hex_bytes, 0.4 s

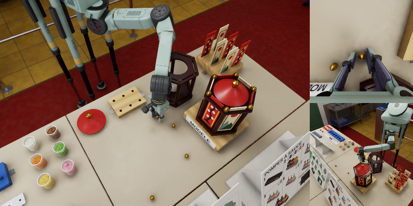R 30 882 503, 0 100 0, -58 0 81, 30. Base. Camera 902, 1 84 55, 100 -2 0

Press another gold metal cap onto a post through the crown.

800800800800800800FFF800800800
